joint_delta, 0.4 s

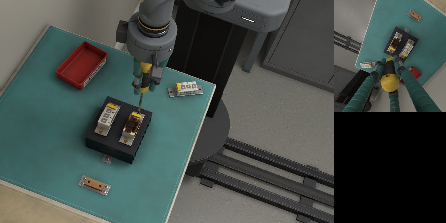R joints -2 19 9 124 -15 55 79, 479 -76 1040, 0 0 -100, 94 -35 0, 28. Torso joints 813. Base. Camera 1113 77 1915, -55 -7 -83, -33 93 14

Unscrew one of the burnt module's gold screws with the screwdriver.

R420611519477492509946491 B500500500
